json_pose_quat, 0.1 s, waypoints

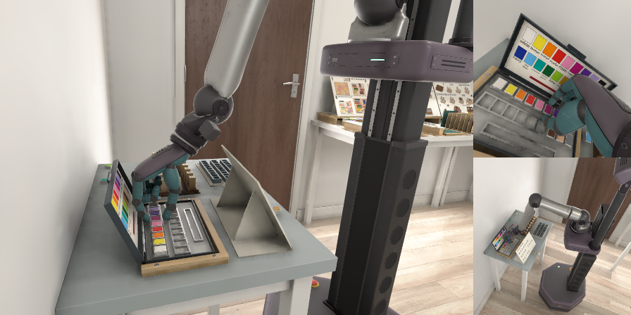R 621 -5 30, 2 8 -100, 97 -25 0, 11, tips 15 28 124, 15 64 125, 6 44 72, -10 40 64, -22 39 58. Base. Camera 774 505 300, -52 -81 -28, -85 53 5
{"arm": {"position": [0.621, -0.005, 0.030], "rotation": [0.027, -0.791, -0.610, -0.033], "gripper": 0.011, "thumb": [0.015, 0.028, 0.124], "index": [0.015, 0.064, 0.125], "middle": [0.006, 0.044, 0.072], "ring": [-0.010, 0.040, 0.064], "little": [-0.022, 0.039, 0.058]}, "base": [0.000, 0.000, 0.000]}

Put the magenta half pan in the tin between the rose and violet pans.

{"arm": {"position": [0.621, -0.004, 0.032], "rotation": [0.025, -0.790, -0.611, -0.035], "gripper": 0.019, "thumb": [0.015, 0.025, 0.125], "index": [0.014, 0.070, 0.126], "middle": [0.006, 0.043, 0.072], "little": [-0.022, 0.039, 0.059]}}
